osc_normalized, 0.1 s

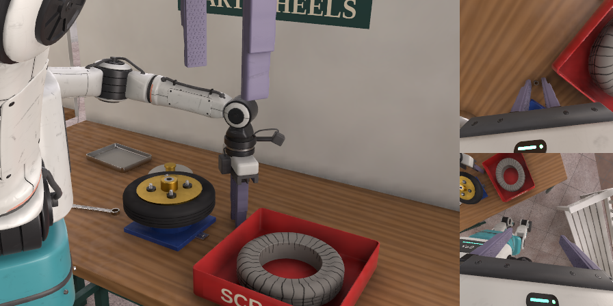R 280 -277 492, 0 0 -100, 0 -100 0, 128. L 544 181 13, 0 0 -100, -20 -98 0, 28. Base. Camera 53 -747 620, 41 82 -39, 90 -44 1

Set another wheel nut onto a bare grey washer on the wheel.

[0.000, 0.000, 0.000, 0.000, 0.000, 0.000, -1.00, 0.000, 0.000, 0.000, 0.000, 0.000, 0.000, 1.00, 0.000, 0.000, 0.000]
